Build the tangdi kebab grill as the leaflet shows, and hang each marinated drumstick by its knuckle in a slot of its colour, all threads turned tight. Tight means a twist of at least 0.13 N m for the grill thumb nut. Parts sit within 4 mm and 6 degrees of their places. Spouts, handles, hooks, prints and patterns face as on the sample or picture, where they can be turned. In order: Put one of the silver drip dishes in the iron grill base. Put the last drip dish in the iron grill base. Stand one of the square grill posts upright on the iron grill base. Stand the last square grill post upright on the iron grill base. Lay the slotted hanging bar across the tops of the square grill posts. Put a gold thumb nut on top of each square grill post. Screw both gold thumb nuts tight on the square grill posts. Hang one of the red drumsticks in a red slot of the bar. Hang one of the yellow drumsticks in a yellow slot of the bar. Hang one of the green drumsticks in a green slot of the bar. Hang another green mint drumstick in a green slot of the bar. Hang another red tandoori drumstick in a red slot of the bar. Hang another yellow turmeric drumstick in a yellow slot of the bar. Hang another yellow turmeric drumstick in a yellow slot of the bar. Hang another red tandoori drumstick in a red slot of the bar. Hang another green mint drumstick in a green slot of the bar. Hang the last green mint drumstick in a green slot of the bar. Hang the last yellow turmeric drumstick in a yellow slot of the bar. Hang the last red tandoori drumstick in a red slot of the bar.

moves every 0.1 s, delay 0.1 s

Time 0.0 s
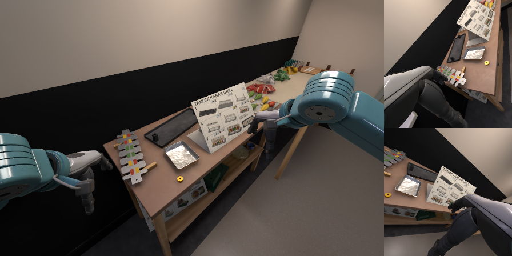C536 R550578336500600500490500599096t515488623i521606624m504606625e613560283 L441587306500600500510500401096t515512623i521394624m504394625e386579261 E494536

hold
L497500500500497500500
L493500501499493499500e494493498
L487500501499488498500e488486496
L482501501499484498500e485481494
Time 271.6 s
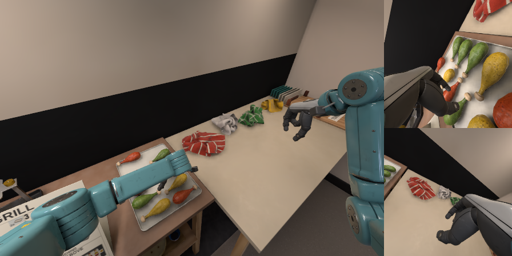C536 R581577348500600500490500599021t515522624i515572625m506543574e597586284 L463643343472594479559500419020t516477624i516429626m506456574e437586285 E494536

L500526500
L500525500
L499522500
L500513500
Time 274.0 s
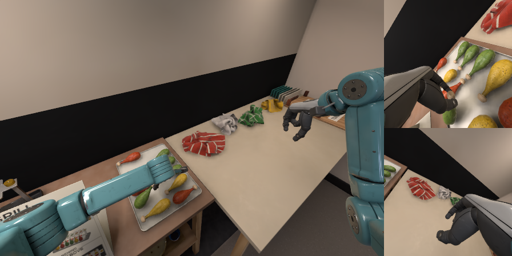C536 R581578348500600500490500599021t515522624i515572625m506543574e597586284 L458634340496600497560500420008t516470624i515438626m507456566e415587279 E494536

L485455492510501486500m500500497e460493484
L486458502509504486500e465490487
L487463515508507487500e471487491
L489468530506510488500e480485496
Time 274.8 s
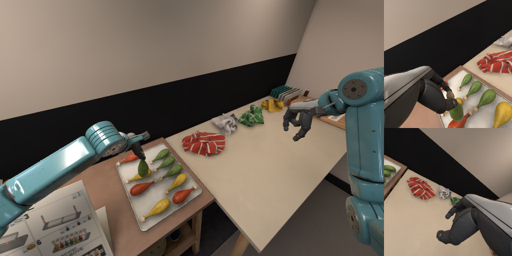C536 R581577348500600500490500599021t515522624i515572625m506543574e597586284 L451606358532594511539498408008t515469624i515438626m507456564e397577275 E494536

L496487525503508495500
L498493513
hold
hold
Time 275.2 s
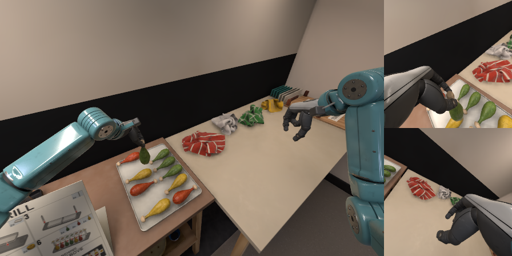C536 R581578348500600500490500599021t515522624i515572625m506543574e597586284 L449602364537592511532499405007t515469624i515438626m507456564e398575277 E494536

hold
hold
hold
hold
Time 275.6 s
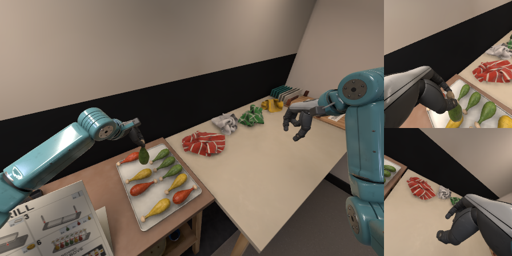C536 R581578348500600500490500599021t515522624i515572625m506543574e597586284 L450603364537592511532499405007t515469624i515438626m507456564e398575277 E494536

B500504504
B501513516
B503526532
B504539548
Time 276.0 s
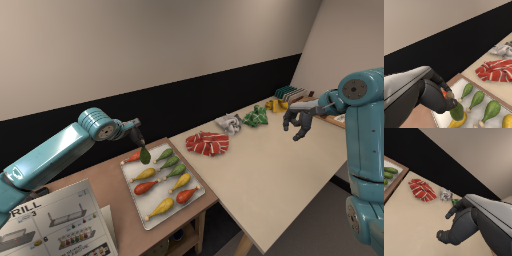C536 R580578348500600500490500599021t515522624i515572625m506543574e595586284 L449602364536592511532499405007t515469624i515438626m507456564e396575277 E494536

L496501501500501499500 B504549559
B504555565
B504555567
L500499499 B503552564
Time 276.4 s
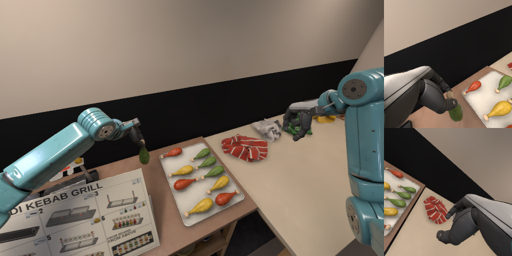C536 R581578348501600500490500599021t515522624i515572625m506543574e597586284 L450603364537592511531499405007t515469624i515438626m507456564e398575277 E494536

B503545555
B503535543
B502523528
B501509512
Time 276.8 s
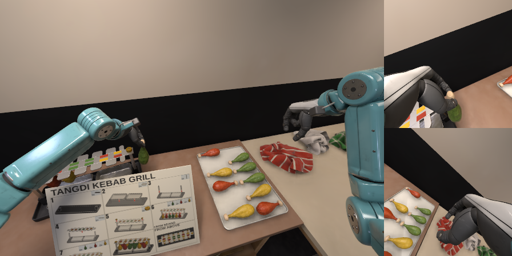C536 R581577348501600500490500599021t515522624i515572625m506543574e598586284 L450603364538592511531499405007t515469624i515438626m507456564e399575277 E494536

hold
hold
hold
hold
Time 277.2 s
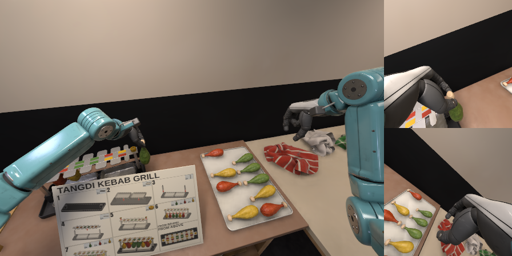C536 R581578348500600500490500599021t515522624i515572625m506543574e596586284 L450602364537592511531499405007t515469624i515438626m507456564e397575277 E494536

hold
hold
hold
hold
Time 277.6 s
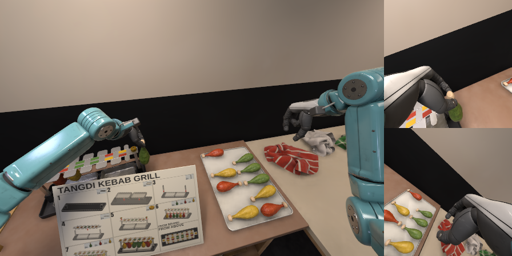C536 R581578348500600500490500599021t515522624i515572625m506543574e597586284 L450602364537592511531499405007t515469624i515438626m507456564e397575277 E494536

hold
L505500512501501499500
L509500525501502498500
L502500539502503497500
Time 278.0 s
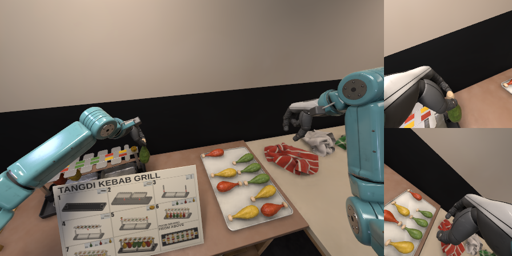C536 R581577348500600500490500599021t515522624i515572625m506543574e597586284 L452603369539592511530499405007t515469624i515438626m507456564e401574280 E494536

L490502546502504497500
L475511542503504496500
L464520533503503496500
L455526518503502497500
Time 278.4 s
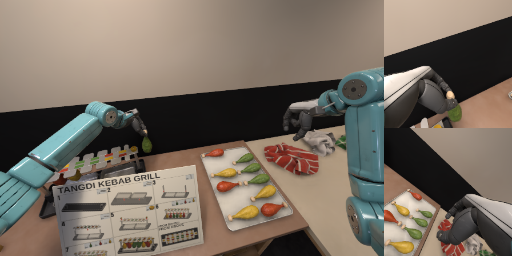C536 R581578348501600500490500599021t515522624i515572625m506543574e597586284 L443607386544589511524500403007t515469624i515438626m507456564e410571286 E494536

L450523506503502498500
L446517492
L446507484
L446503479
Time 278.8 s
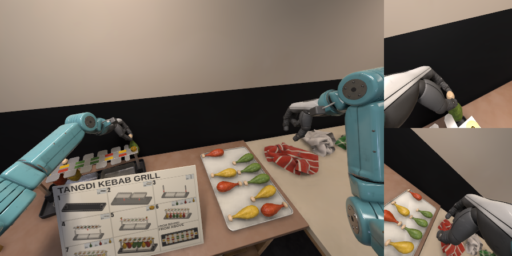C536 R581578348500600500490500599021t515522624i515572625m506543574e597586284 L422614384546588512522502403007t515469624i515438626m507456564e404572282 E494536

L447501478
L447501478
L447501478e477495484
L447500479e480493486
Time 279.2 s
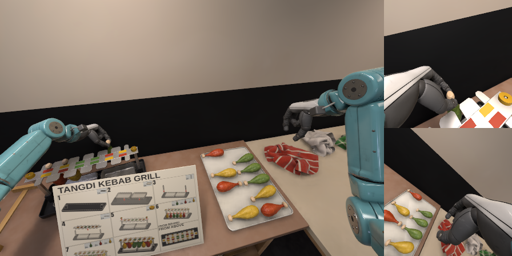C536 R581578348500600500490500599021t515522624i515572625m506543574e597586284 L400614375546588512522502403007t515469624i515438626m507456564e393573274 E494536

L450501478
L463502474
L477503471
L492503473
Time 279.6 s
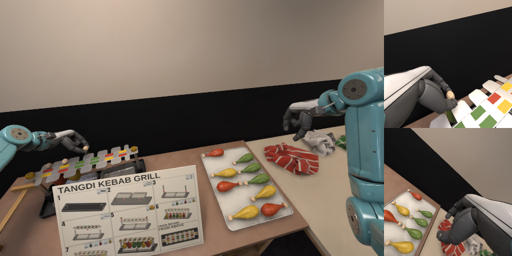C536 R581578348500600500490500599021t515522624i515572625m506543574e597586284 L384615365546588512522502403007t515469624i515438626m507456564e385573265 E494536

L501502479
L504501488
hold
L501500500
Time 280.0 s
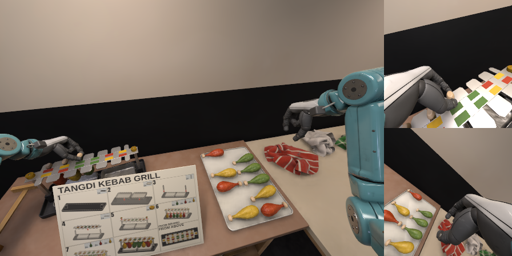C536 R581578348500600500490500599021t515522624i515572625m506543574e597586284 L384616359546588512522502403007t515469624i515438626m507456564e381574259 E494536

hold
hold
hold
hold
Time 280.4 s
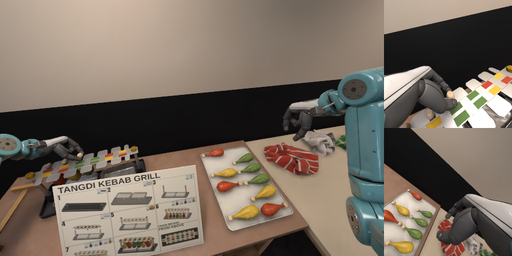C536 R581578348500600500490500599021t515522624i515572625m506543574e597586284 L384616359546588512522502403007t515469624i515438626m507456564e381574259 E494536

R496509505500499498500e504501496 L500501499
R491520511501498497500e508502492 L501503498t500495499i501507498m500499499
R487532518501496495500e510502490 Lt500498500i500502500m500500499
R484539522501495494500e503505492 L500501499t500501500i500499500m500501500
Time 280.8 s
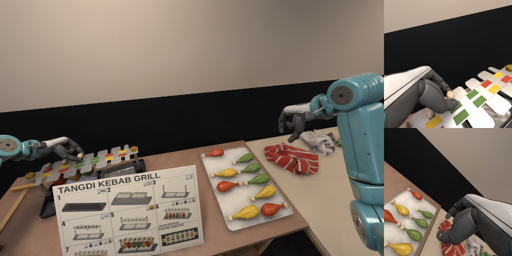C536 R578585353505600501487500599021t515522624i515572625m506543574e599587281 L385617359546588512522502403008t515470624i515438626m507455563e381575258 E494536

R482543524502495494500e494510496 Lt500501500i500499500m500501501
R480544524502495494500 Lt500502500i500498500
R480544524502495494500 Lt500503500i500498500
R481544524502495493500 L500499500t500506500i500493500m500500502
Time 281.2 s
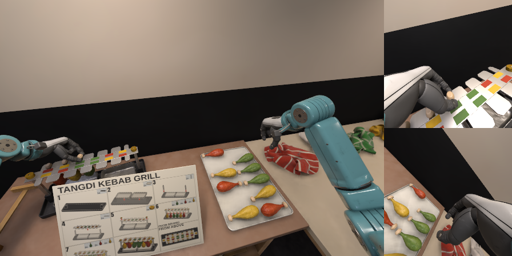C536 R570603363514599503480500598021t515522624i515572625m506543574e595591281 L385616358546588512522502403011t515472624i515435626m507456564e380575258 E494536

R481544524502495493500 L500492500t500509500m500502503
R481544525503495493500 L500483500t500507500m500500506
R480544525503494493500 L500479500t500502500m500500506
R480544524502494493500 L500482500m499499506
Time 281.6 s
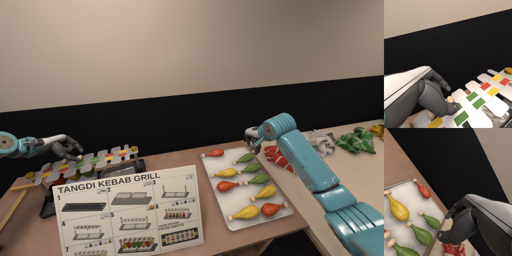C536 R563621373523597507473499596021t515522624i515572625m506543574e587594283 L385611358546588512522502403021t515479624i515429626m507457569e379573258 E494536

R481543524502495494500 L500489500m499500505
R482541523502495494500 L500496500m500500502
R485532518502496495500 Lm500500502
R489523513502497496500
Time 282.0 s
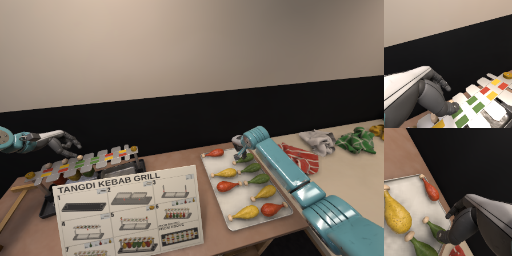C536 R556637382531595510466501594021t515522624i515572625m506543574e577594288 L385608358546588512522502403020t515478624i515429626m506457573e379572258 E494536

R494512507
hold
L500500500
hold
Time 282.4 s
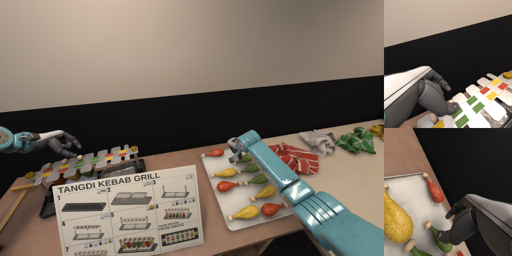C536 R555640384532594512465500594021t515522624i515572625m506543574e574594289 L385608358546588512522502403020t515478624i515429626m506457574e379572258 E494536

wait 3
R500510501 L503491492499501504500
R501520501 L507482483498502508500
R500526500500499500500 L512472474497503512500
R500526500 L515467469497504515500e481476476
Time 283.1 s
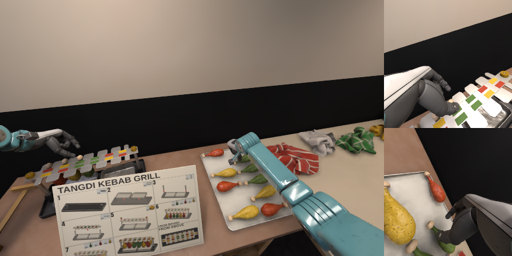C536 R555646384532594512465500594021t515522624i515572625m506543574e572594288 L386603354539591510521502402020t515478624i515429626m506457574e374568252 E494536

R500525501 L515462466497504516500e483474479
R500521501t500501500i500499500 L516462465496504516500
R500513500t500503500i500497500 L516463466496505516500
R501505500500500501500t500504500 L515465467496505516500
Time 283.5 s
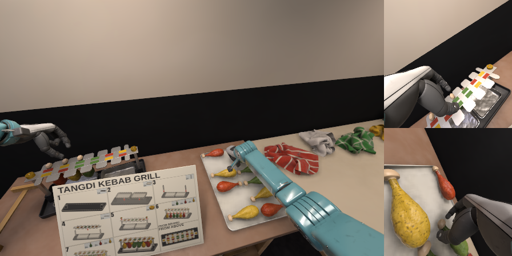C536 R555655385532594512465500593021t515522624i515572625m506543574e569595289 L392589339517598504515502401020t515478624i515429626m506457574e369559244 E494536

R500501500t500504500i500496500 L512471473497504513500
R500500500t500504500 L508479481498502509500
Ri500496500 L504489490498501505500
R500498500499500500500t500503500i500496500
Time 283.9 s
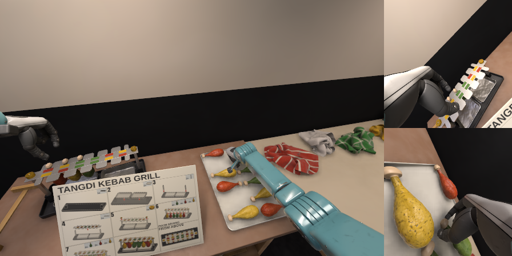C536 R555656385531594512465500594014t515527624i516568625m506543574e569594289 L396578329500600500511500401020t515478624i515429626m506457574e367555243 E494536

R502489501498500503500t500504500
R505476503497500508500i500496500
R509463504496500513500t500504500i500496500
R512455504494500516500t500503500i500496500
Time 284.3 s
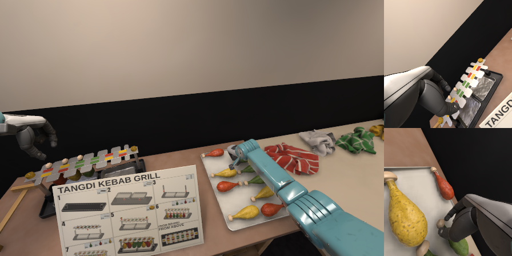C536 R556649385524597509465500594008t515530624i516564625m506543574e574592290 L396578329500600500510500401020t515478624i515429626m506457574e368555243 E494536

R515452505493500517500t500503500i500496500
R517452507493500518500t500504500i500496500
R519452507493500518500i500496500
R519454504493500517500t499504500i500496500
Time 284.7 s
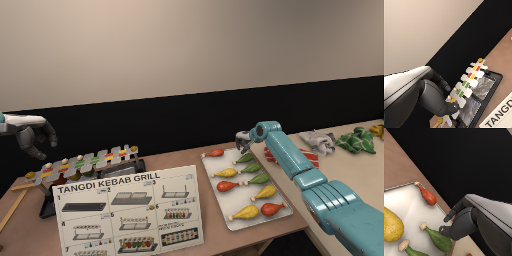C536 R561630387500600500464500593002t516534624i516559625m506543574e580583295 L396578329500600500510500401020t515478624i515429626m506457574e368555243 E494536

R518464487495500512500t499504500i500496500
R515476469497500506500t500504500i501495500
R512487465499500502500t500504500i500495500
R508493472t500504500i500495500
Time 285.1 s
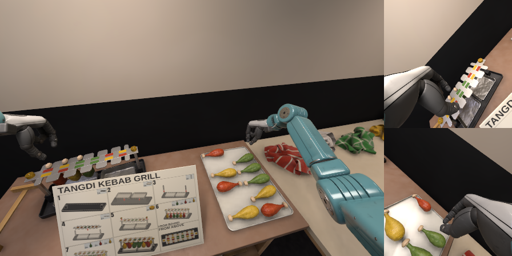C536 R568616380485599494464500593000t515539624i516554626m506543574e590585290 L396578329500600500510500400020t515478624i515429626m506457574e368555243 E494536

R503499484t500504500i500497500
Rt500503499i501495498m500500499
Rt500505498i501494498m500500497
R500500500
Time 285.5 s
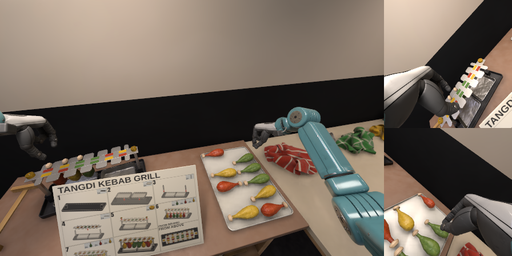C536 R569615374485599494464500593000t515540625i517552626m506543574e592587286 L396578329500600500510500401020t515478624i515429626m506457574e368555243 E494536

Rm500500497
Rm500500497
Rm500500497
hold
hold
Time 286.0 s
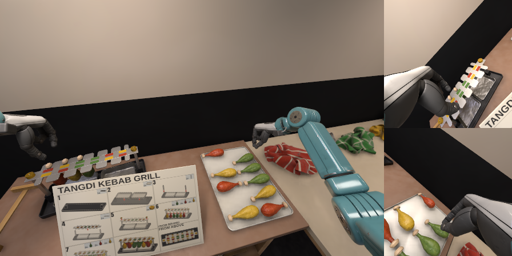C536 R569615374485599494464500593000t515541624i517552626m506543569e592587287 L396578329500600500510500401020t515478624i515429626m506457574e368555244 E494536

R496507503501500497500t501502499i501498499
R491514506503500492500t500493500i499507501m500500502
R485522508505500488500t500484500i498518501m500500505
R482527510506500485500t500482500i498520500m500500505
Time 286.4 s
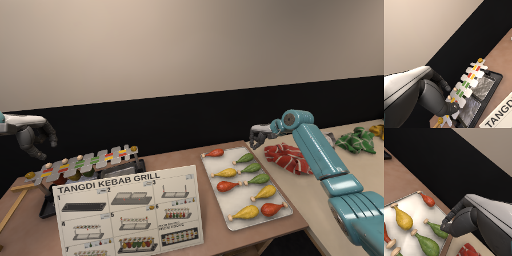C536 R566620376495600498464500593001t515535624i516558626m506543571e590588287 L396578329500600500510500401020t515478624i515429626m506457574e368555243 E494536

R480531511506500484500m500500502
R480532511507500483500i500507499m500500501
R480531511507500483500t500498500m500500501
R481529510507500484500
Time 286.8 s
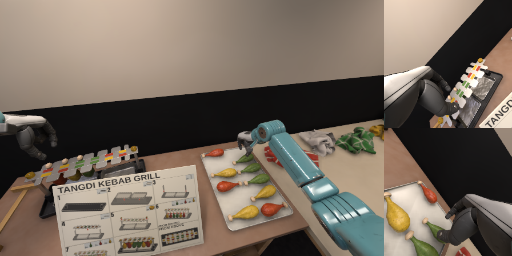C536 R559633381518598507464500593021t515522624i515572625m506543574e581592288 L396578329500600500510500401020t515478624i515429626m506457574e368555244 E494536

R485523508505500487500
R489517506504500491500
R495509504502500495500
hold
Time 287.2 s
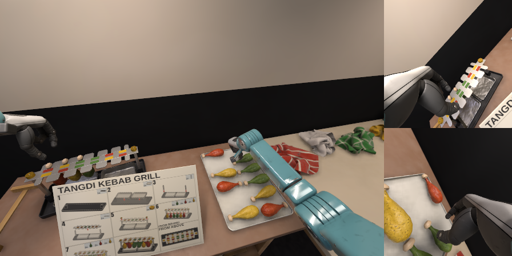C536 R555641384532594512464500593021t515522624i515572625m506543574e574594289 L396578329500600500510500401020t515478624i515429626m506457574e368555244 E494536

hold
hold
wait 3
R500510500
R500520500
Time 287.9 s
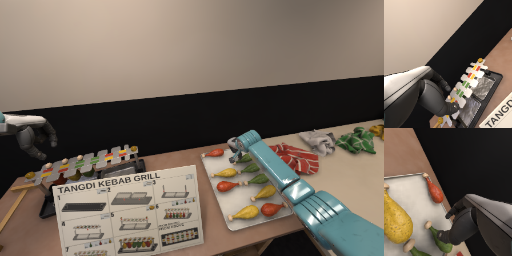C536 R555643384532594512465500593021t515522624i515572625m506543574e574594289 L396578329500600500510500401020t515478624i515429626m506457574e368555244 E494536

R500526500
R500526500
R500525500
R500522500500500501500
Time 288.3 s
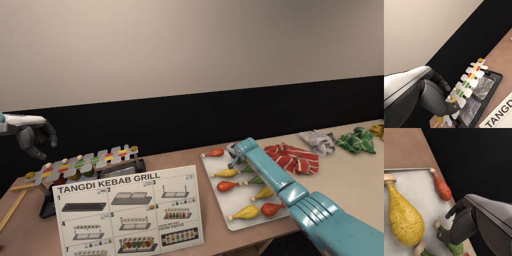C536 R555652384532594512465500594021t515522624i515572625m506543574e571595289 L396578329500600500510500401020t515478624i515429626m506457574e368555244 E494536

R500513500
hold
hold
Rt500503500i500498500
Rt500505500i500496500
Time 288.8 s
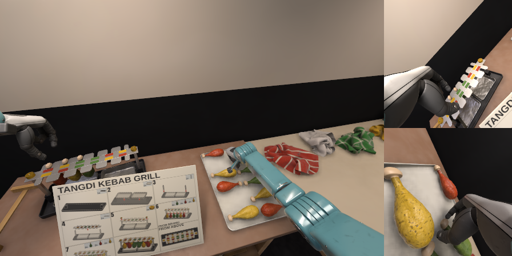C536 R555656384531594512465500593020t515522624i515572625m506543574e569595289 L396578329500600500510500401020t515478624i515429626m506457574e368555244 E494536

hold
Rt500504500i500496500
Rt500503500i500496500
Rt500503500i500496500
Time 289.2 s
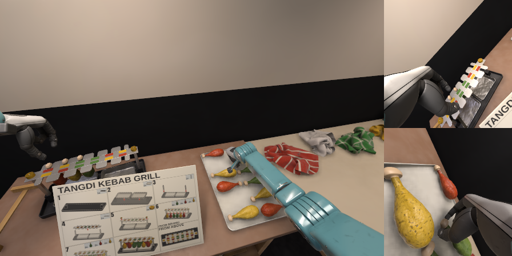C536 R555656384531594512465500593013t515527624i516567625m506543574e570595289 L396578329500600500510500401020t515478624i515429626m506457574e368555244 E494536

Rt500503500i500496500
Rt500504500i500496500
Ri500495500
Rt500501499i500497499
Rt500505499i500494498m500500498
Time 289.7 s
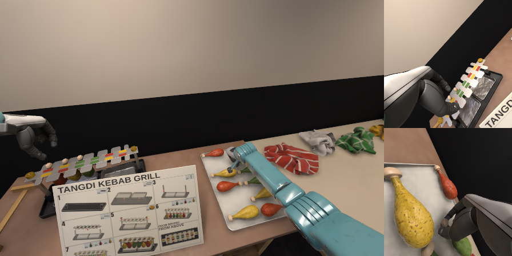C536 R555656384531594512465500593009t515529624i515563626m506543574e570595289 L396578329500600500510500401020t515478624i515429626m506457574e368555244 E494536

Rt501507498i501493497m500500497
R500498500i501494498
R502489501499501504500t501508498i501494498m500500497
R505477502497501508500m500500497
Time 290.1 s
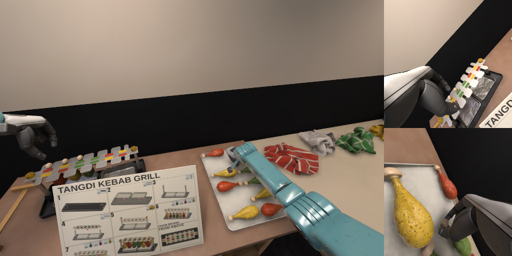C536 R555654384530595511465500594008t515530624i516562625m506544571e570594289 L396578329500600500510500401020t515478624i515429626m506457574e368555243 E494536

R509464503495500512500m500500497
R511455504494499516500
R515451506494500518500m500500497
R517451507493500518500
